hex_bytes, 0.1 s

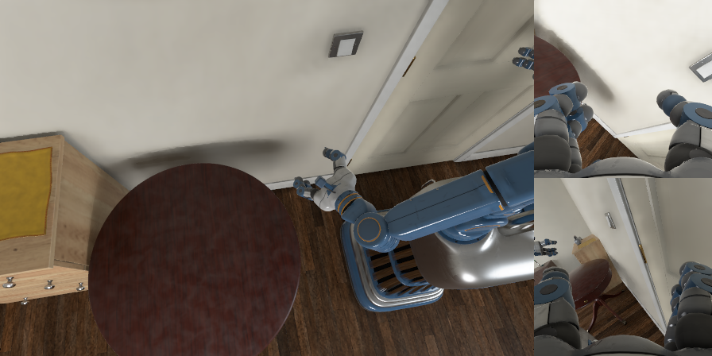R 761 704 617, -97 7 24, 25 43 87, 115, tips 0 -72 116, 15 70 117, -15 70 117. L 125 698 290, -43 43 79, 59 -53 61, 73, tips 0 49 116, 15 -47 117, -15 -47 117. Camera 1890, 0 93 36, 100 0 0

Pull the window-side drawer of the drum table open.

8008008008008008000008008008008008008008008008007BC7C68BF87B75E76C6FB80084C80C8007CC80C8007CC80C
